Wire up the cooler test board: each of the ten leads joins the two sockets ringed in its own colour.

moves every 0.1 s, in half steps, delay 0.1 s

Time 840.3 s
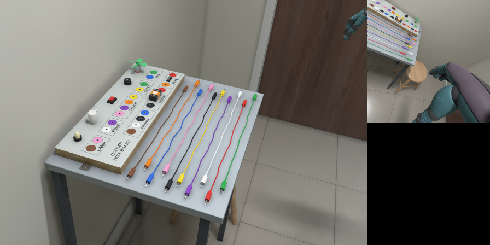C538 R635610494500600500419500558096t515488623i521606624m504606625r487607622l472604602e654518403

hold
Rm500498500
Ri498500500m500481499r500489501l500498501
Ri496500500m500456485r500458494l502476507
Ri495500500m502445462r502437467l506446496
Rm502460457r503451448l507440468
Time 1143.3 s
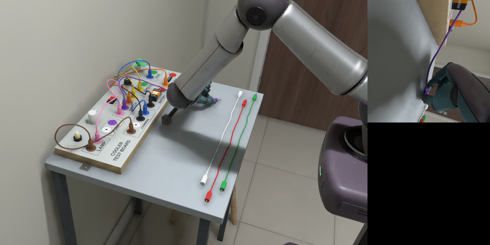C538 R535676510576556533462498592000t514538624i516560626m507544566r490540558l479540553e546570441

R502452498
R500424498t502509497i501489496m500501498r499501499l500501499
R491398493497502506500t502506498i501493498m500501500r499502499e548430493
R476376486494504513500i501493498m500500501r499502500l500501500e564414491
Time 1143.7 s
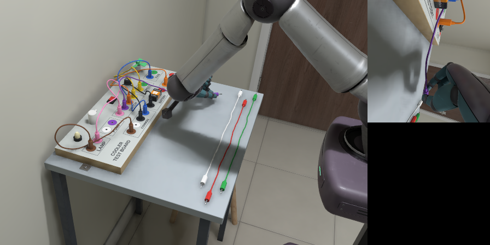C538 R535669510576556532462498592000t514537624i516559625m507545563r490541557l478541552e548566440

R455368475487510530500r500501501e576410493
R435376464483516548500t501507498m500500502r500500501e580414492
R418396453479520562500t501509498i501492498m500500501
R405418445478520569500t501507498i500493498
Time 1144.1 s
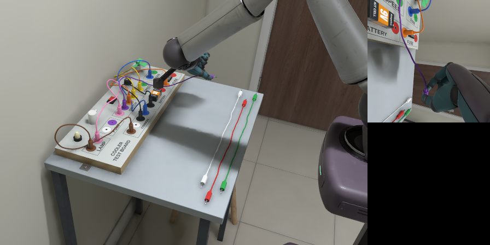C538 R528651506569568526466498594000t514537624i516559625m507545564r490543557l478542552e560551438

R398438440479522574500i501493498l500499501
R394452438481522576500
R392466436483522576500
R393478434487522577500
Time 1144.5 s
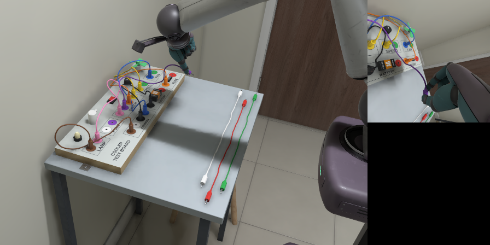C538 R511641496539592510478499598000t514537624i516559626m507545565r490542557l478541552e569544437

R391488433489522577500
R391498433490522579500
R389508431493520578500
R389520429496520578500t502508498e469514453
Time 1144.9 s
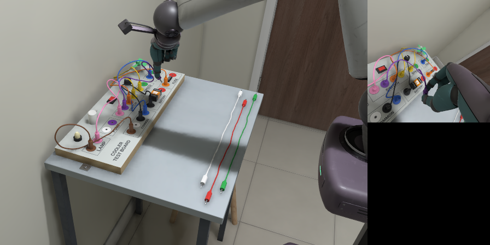C538 R489639483491600500493499600000t514537624i516559626m507545565r490542557l478541553e571541433

R393538430499520575500t502510497i501491497l501501499
R397558432500518569500t502511497i501490497m500500499r500500499
R415578443500514553500t502512496i501488496
R437590458499510534500t502514495i502487495r500501499l500500499
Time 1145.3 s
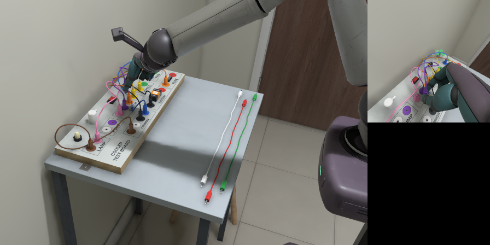C538 R470645472453588502504499600000t514537625i516559626m507545564r490542557l478542552e564545424

R465590477t502515495i502486495m500500499
R485578492t502513496i502488496
R496554499t501508498i501492498r500500499
R500530500t501507498i501493498r500499500
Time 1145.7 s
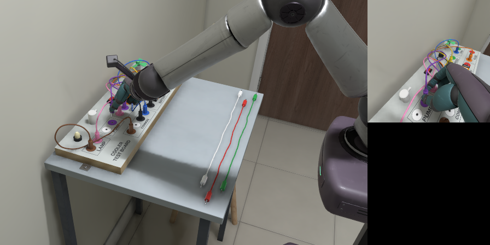C538 R463659468444583504507500600000t514537625i516559625m507545563r490543556l478541551e552556414

Rm500500501r500499501l501500501
hold
Rm500500502
hold
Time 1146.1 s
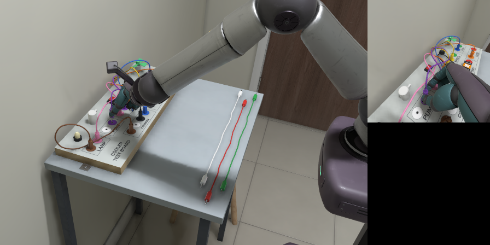C538 R462662468444583504507500600000t514537625i516559626m507545564r490542557l479541552e550559413

hold
hold
R504498503
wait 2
R504500503504500499500t501509497i501492497
R502502500512500498500m500500499e492512485
R503504496518500499500
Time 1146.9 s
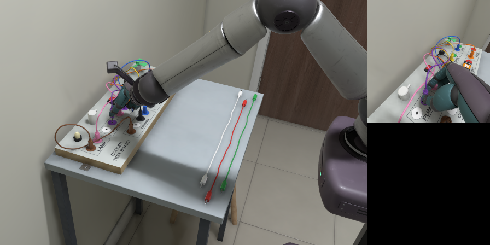C538 R463662468444583504507500600000t514537625i516559625m507545565r490542557l479541552e550559413

R503504496521500497500
R503506496518500499500
R502506498
R502506500
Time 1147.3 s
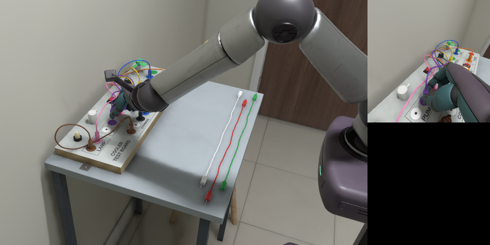C538 R463663468445583513507490599000t514537624i516559625m507545564r490542557l479541552e548562408

R502508502
R502508502
R502510500
R504512499t502510497i502490497r500501499l500500499
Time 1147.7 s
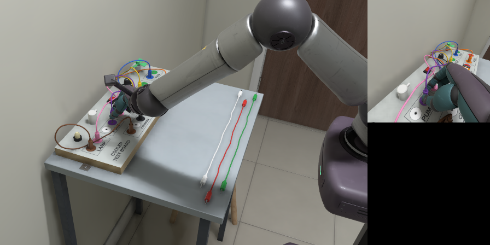C538 R463664468445582515507487599000t514537624i516559625m507545564r490542557l479541552e547564406

R504512501t501509498i501492498
R504512501t501511497i502490497m500500499
Rt501512496i502488496
Rt501513495i502486495
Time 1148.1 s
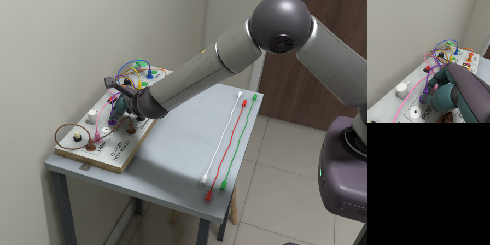C538 R463665468445582515507487599000t515537625i516559626m507545564r490543557l478541551e547565405

Rt500515494i502484494
Rt501516494i503483494
Rt501517494i503482494
Rt501513496i502487496
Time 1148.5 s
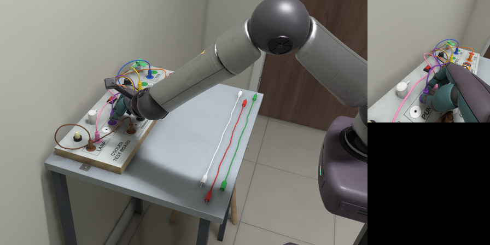C538 R463666468445582515507487599000t515538624i516559625m507545563r490543556l478541551e547565405

R502502502t500504499i500496499
R502500502t500499500i499501500
R504500503t500497500i499503500
R504498503498500498500t500497499i499504499
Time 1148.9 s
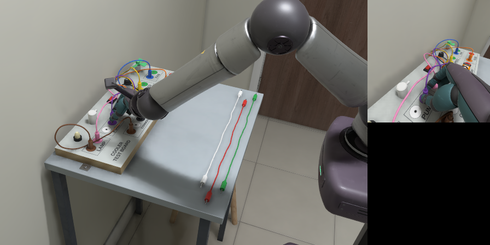C538 R463666468445582515507487599001t515536625i516559626m507545563r490543556l478541551e547565405

R499490504494500483500t500498500
R495482505489502468500t500499500i500501500
R493474507484502455500t500498500m500500502r500499502l500499501
R491474507481504451500m500500504l500499503
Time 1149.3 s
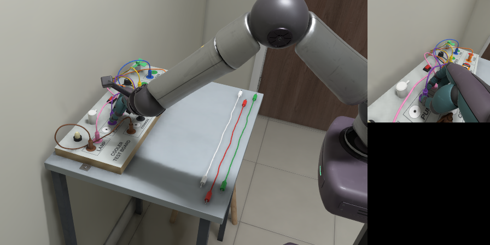C538 R463665468451586513506489599006t515533624i515563625m507545563r490543556l478541551e547563411

R491474505481502449500
R491478503481502451500r500500502l500500503
R496484501485500463500m499500502l501499502
Rm499500502r500500502l501499504
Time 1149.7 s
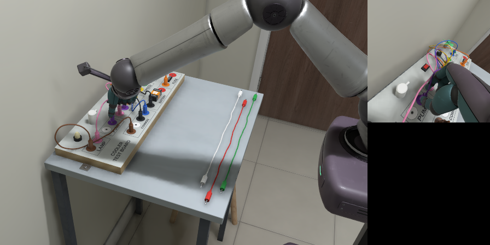C538 R462661469477597505507496600007t515532624i515562626m507544567r490542559l478540554e547563425

Rr500500502l501499504
Rm500500502
Rm500500502r500500502l500500502
Rm500500502
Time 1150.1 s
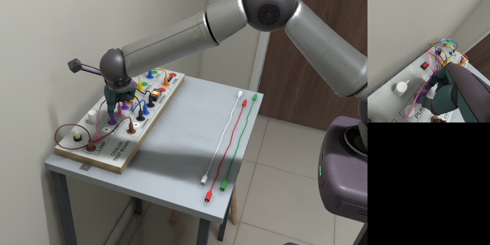C538 R462661468486599501506500600007t515532624i516562626m506544570r490542562l479539559e546565428

Rt500504500i501495500m500499505r500498504
R502500500
R504502501t500504500i500494500
Rt500504500i500494500
Ri500494500
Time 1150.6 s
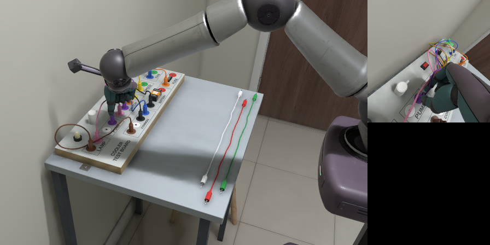C538 R462661468486599501506500600000t515535624i516558626m506543574r490540566l479539559e546565428

Rt500504500i501494499
R502502500t500502499
R502510500t500508498i501491497m500500498r500500499l500500499
R502512500t501512496i502487495m500500497r500500497l501500497
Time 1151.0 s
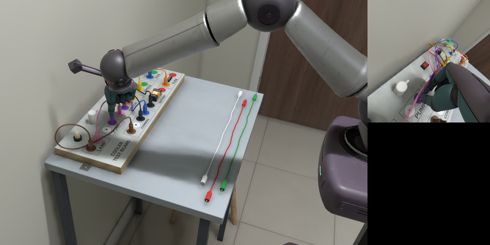C538 R462661468486599501506500600000t515537625i516554626m506543575r490540566l479539559e546565428

R502512500t501513496i503486495m500500497
Rm500500497r500500497l501501497
Ri502487495m500500497r500500497
Rm500500497r500500497l500500498
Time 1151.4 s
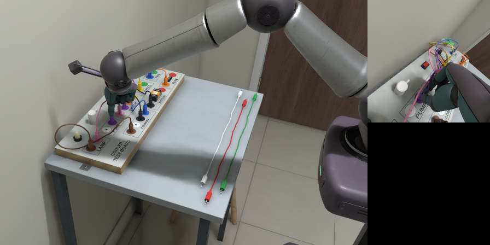C538 R462662468486599501506499600000t515537624i518552626m506543571r490540563l479539556e545566428

Rm500500497r500500497l500500498
hold
R504512501m500500497r500501497l500501498
R504520501
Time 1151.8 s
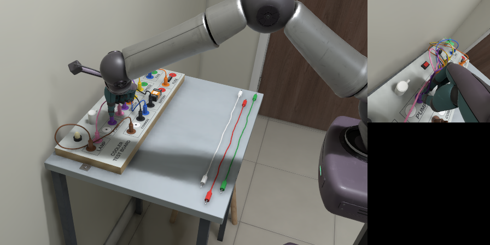C538 R462662468486599501506499600000t515537624i517552626m506543567r491540559l479540554e545566428

R504526501m500500497l500501498
R504532501m500501498r499501499
R502534500
R504534501
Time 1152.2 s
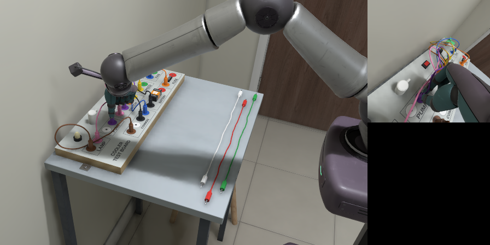C538 R462663469485599502506499600000t514537624i517552626m506544564r490541557l478541552e545567428

R504536501m500501499r500501499l500501499
hold
R504524501
R502508500
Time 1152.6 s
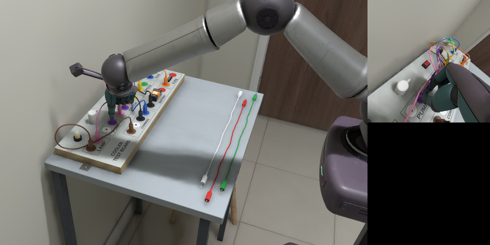C538 R462663469484599502506499600000t514537624i517552625m506545563r490542556l478542551e545567428

R502502500
hold
hold
hold
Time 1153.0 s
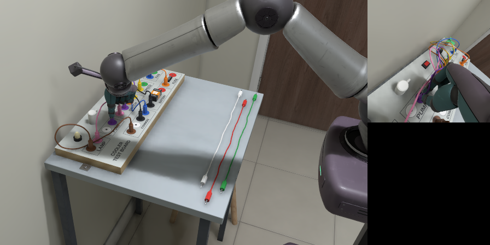C538 R462663469486599501506500600000t514537624i517552625m506545563r490542556l478542551e545567428

R502498500
hold
hold
hold
R502498500
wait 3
Rr500501500
Rt501509497i501492497m500499502r500500501l500499501
Rt501502499i500501499m500499506r500499502l501497503
Rt501495500i499509500m500500508r500498506l501498507
Rt501493500i499511500m500499509l501498507
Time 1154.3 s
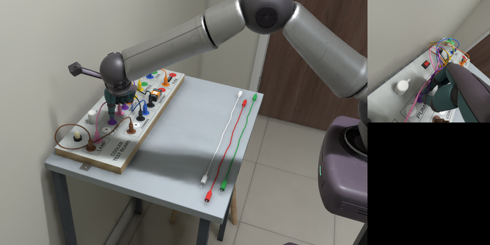C538 R462663468486599501506500600000t514537624i516552626m506544564r490542557l478541551e545566428

Rt501493500i499510500
Rt500497500i499505500r500500502
Ri500501500r500500502l500500501
R504498503r500500502
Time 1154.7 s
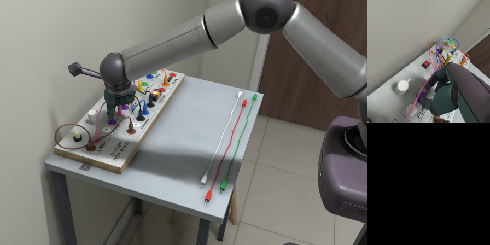C538 R462663468486599501506500600008t515530624i516563625m506543574r490541562l479539558e545566428

R504488501r500500502
R506474501r500500502
R515450494500502500500
R526428486500506500500
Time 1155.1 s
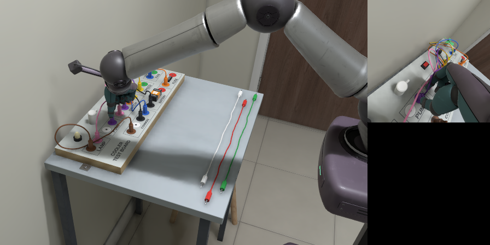C538 R462662468486599501506500600008t515530624i516563625m506543574r490540565l479539559e546566428

R547422469500524500500
R565428455500548498500
R577444443497568491500
R582460439494580485500
